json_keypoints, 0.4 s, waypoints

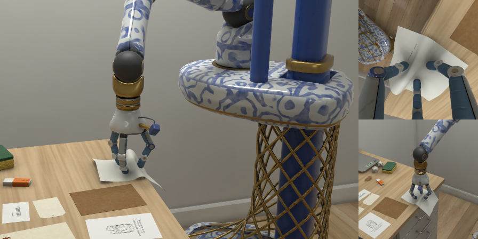R 145 533 774, 1 1 -100, 71 71 1, 44, tips 0 -32 146, 27 12 145, -25 11 146. Camera -562 1726 1362, 41 -86 -32, -90 -44 2
{"arm": {"points": [143.5, 532.3, 893.7, 122.6, 510.6, 773.3, 167.6, 555.5, 774.1], "thumb": [0.0, -32.2, 146.4], "index": [26.6, 12.2, 145.4], "middle": [-25.5, 11.3, 145.7]}}

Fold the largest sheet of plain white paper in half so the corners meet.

{"arm": {"points": [151.6, 539.4, 888.3, 130.4, 517.3, 768.2, 174.4, 561.0, 768.4], "thumb": [0.0, -30.1, 146.1], "index": [24.7, 14.5, 146.1], "middle": [-24.1, 13.8, 146.7]}}
